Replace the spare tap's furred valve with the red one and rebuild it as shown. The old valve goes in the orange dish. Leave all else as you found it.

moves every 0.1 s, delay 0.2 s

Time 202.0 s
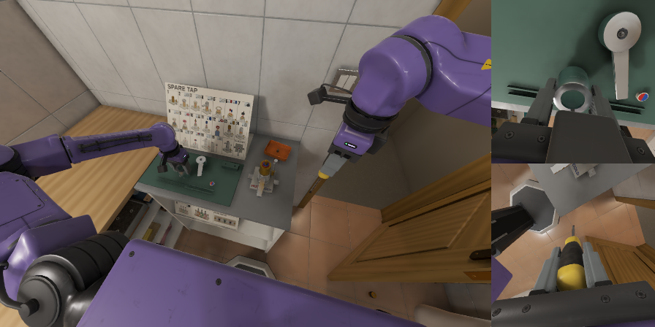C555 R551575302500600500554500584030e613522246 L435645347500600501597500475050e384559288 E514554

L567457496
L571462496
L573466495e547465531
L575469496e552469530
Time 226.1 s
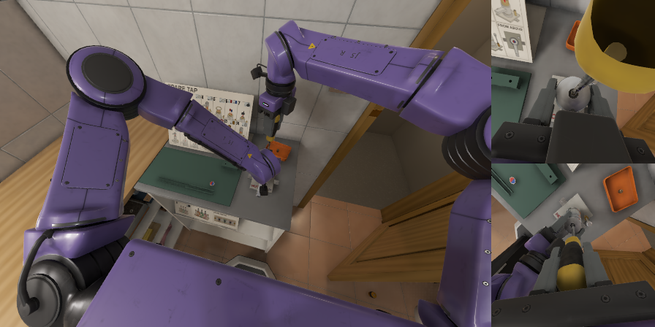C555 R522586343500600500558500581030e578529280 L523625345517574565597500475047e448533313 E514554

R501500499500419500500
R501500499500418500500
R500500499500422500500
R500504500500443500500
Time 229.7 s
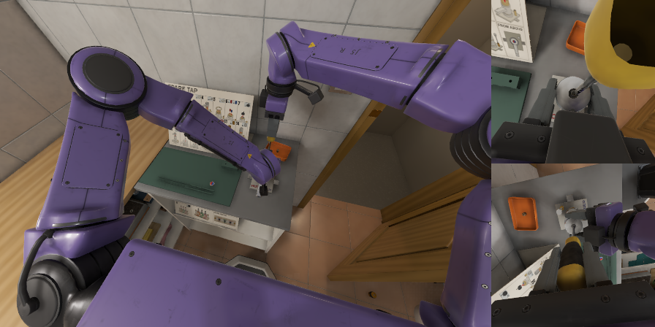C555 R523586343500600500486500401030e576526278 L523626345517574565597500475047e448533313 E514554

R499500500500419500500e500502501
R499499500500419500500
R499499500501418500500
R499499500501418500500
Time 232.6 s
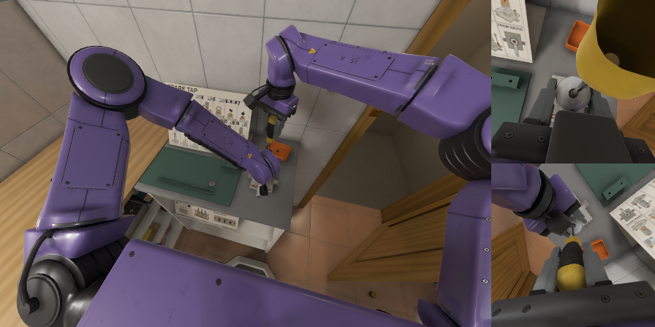C554 R523587343499600500435499576030e579531281 L523626345517574565597500475047e448533313 E514554

R499503501499582500500
R499503501499582500500
R500503501500582500500
R500503501500582500500
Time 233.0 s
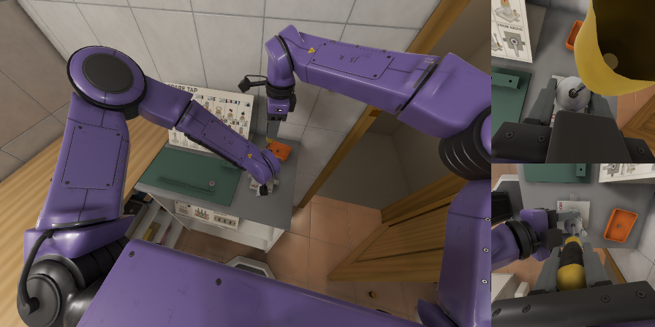C555 R522587343500600500516500599030e579530281 L523626345517574565597500475047e448533313 E514554

R500503501500582500500e498497498
R500503501500583500500
R500503501500583500500
R501503501500583500500
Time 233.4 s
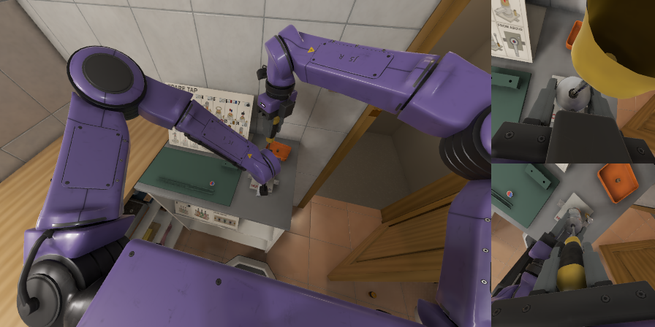C554 R522587344500600500592500540030e578529280 L523625345517574565597500475047e448533313 E514554

R501503501500582500500
R501503501500582500500
R501503501500582500500
R501503501500582500500e497495498
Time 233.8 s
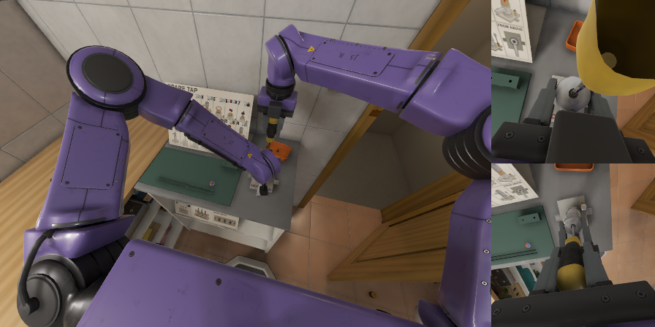C554 R523587344500600500593500464030e577529280 L523625345517574565597500475047e448533313 E514554

R501503501500582500500
R501503500500582500500
R501503500500582499500
R501503500499582499500
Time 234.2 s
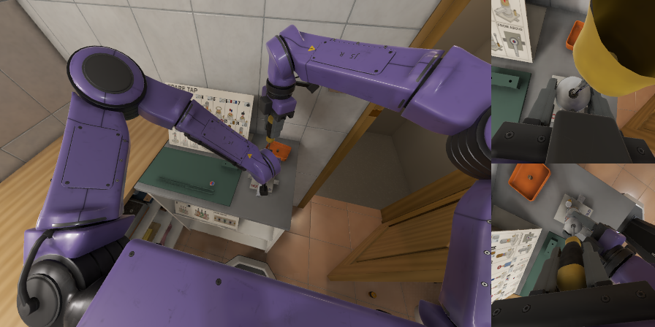C554 R523587344499600500531500405030e577528279 L523626345517574565597500475047e448533313 E514554

R501502500499578499500
R501499500499558500500
R501495500500530499500
R501494500500489499500
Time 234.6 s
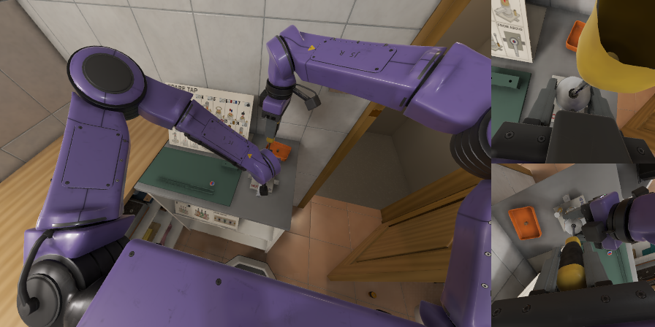C555 R523587343499600500447500415030e576526278 L523626345517574565597500475047e448533313 E514554

R500494500500455499500
R499497500500432500500
R499499501500423500500
R500500501501420500500
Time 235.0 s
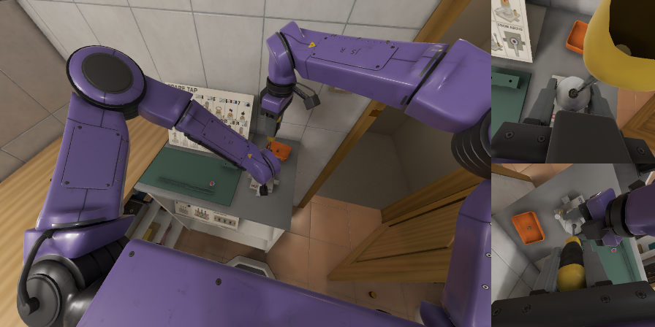C555 R523586343500600500465500406030e576526278 L523625345517574565597500475047e448533313 E514554

R500500501501419500500e502502501
R499500500501419500500
R499500500500419500500
R499500500500419500500
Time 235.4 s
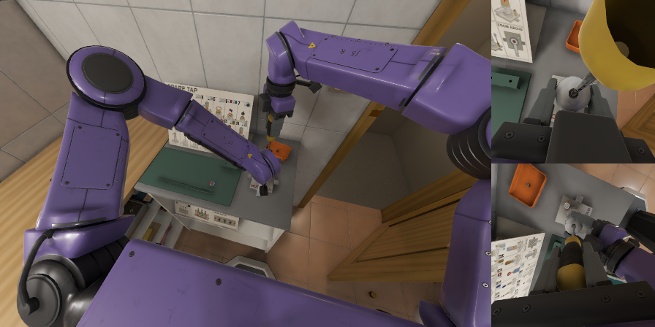C555 R523586344500600500550500413030e577527279 L523625345517574565597500475047e448533313 E514554

R499500500500418500500
R499499500500418500500
R499499499500418500500
R500499499500419500500
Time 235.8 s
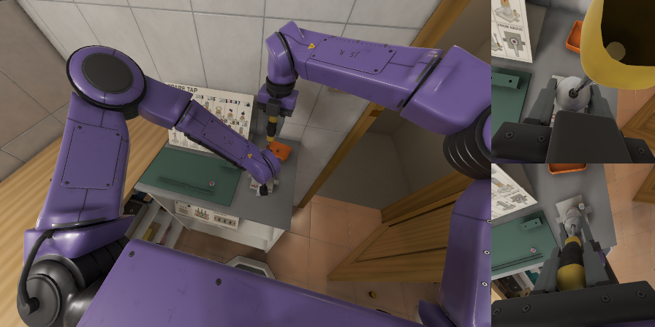C555 R522586344500600500599500484030e577529280 L523625345517574565597500475047e448533313 E514554

R500500499501419500500
R500500499500419500500
R500500499500418500500
R500500499500418500500
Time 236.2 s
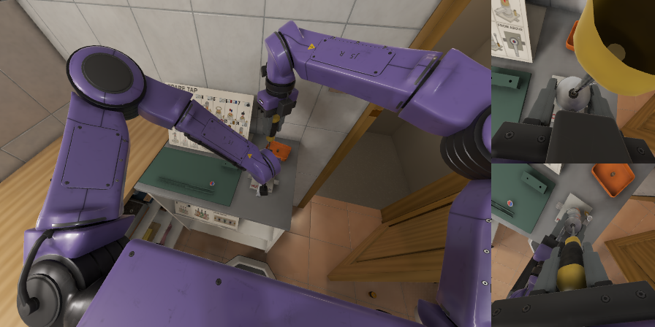C555 R522586343500600500575500566030e578530280 L523625345517574565597500475047e448533313 E514554

R500500499500418500500
R500500499500419500500
R500499499500419500500
R500499499500418500500
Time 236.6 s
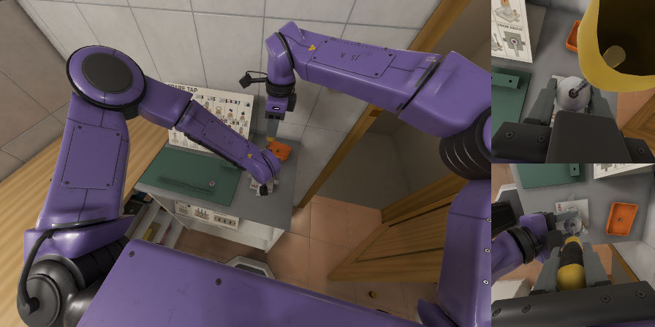C555 R522586343500600500507500600030e578530280 L523625345517574565597500475047e448533313 E514554

R501500499500422500500e500499500
R501504499500443500500
R501508500500471500500
R500508500500512500500
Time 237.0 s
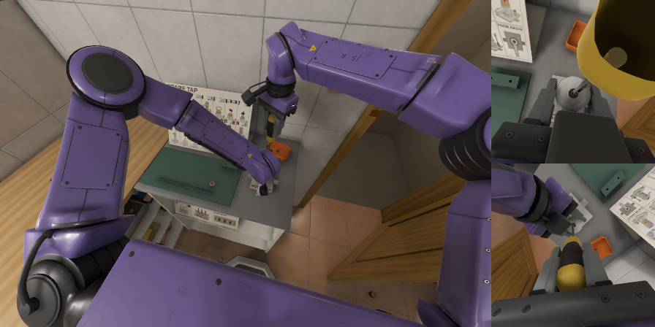C555 R523586343500600500423500564030e579531280 L523625345517574565597500475047e448533313 E514554

R499505500500545500500
R499503500499568500500
R499503501499578500500
R500503501499581500500
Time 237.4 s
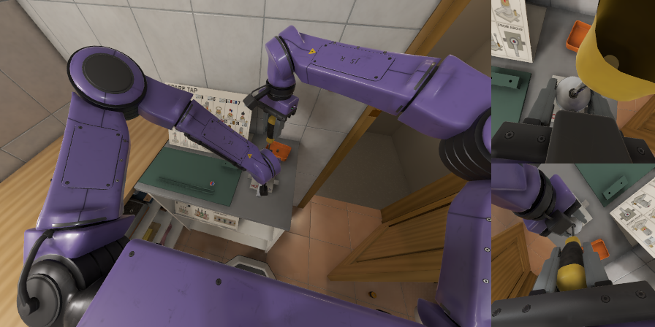C554 R523587343500600500435499576030e579531281 L523626345517574565597500475047e448533313 E514554

R500503501499582500500
R500503501500583500500
R500503501500583500500e498497499
R500503501500583499500
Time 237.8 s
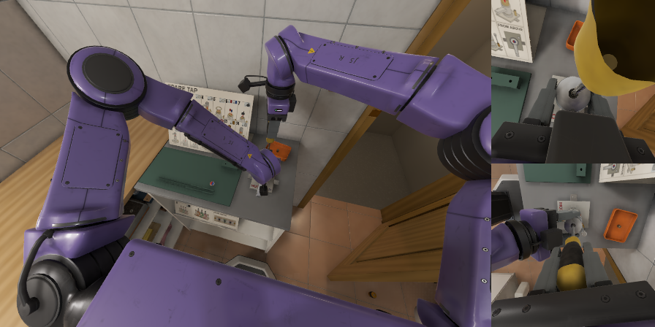C555 R523587343500600500516500599030e579531281 L523626345517574565597500475047e448533313 E514554

R500503501500583499500
R500503501500583499500
R500503501500583500500
R501503501500582500500
